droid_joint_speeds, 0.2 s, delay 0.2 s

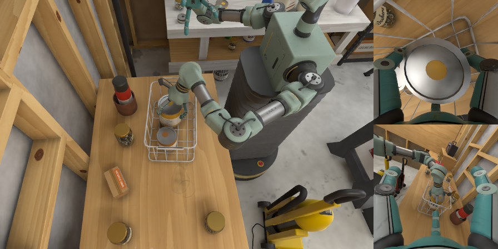R joints 64 34 -15 108 -90 88 -127, 451 -88 377, 2 99 -12, 99 -3 -12, 142, tips 0 -82 147, 71 41 147, -71 41 147. L joints 89 33 -82 103 -147 113 -60, 573 152 89, 35 5 -94, -1 -100 -5, 102, tips 0 59 147, 51 -27 146, -52 -30 147. Torso joints 363. Camera 585 720 951, -8 -49 -87, -99 10 3

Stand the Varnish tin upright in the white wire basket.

[0.00, 0.00, 0.00, 0.01, 0.00, 0.00, 0.00, 0.00, 0.000, 0.000, 0.000, 0.000, 0.000, 0.000, 0.000, 0.000, 0.000, 0.00, -0.01, 0.00, -0.02, 0.00, 0.00, -0.01, 0.39, 0.000, 0.000, 0.000, 0.000, -0.005, 0.005, 0.001, 0.006, 0.000, 0.000]
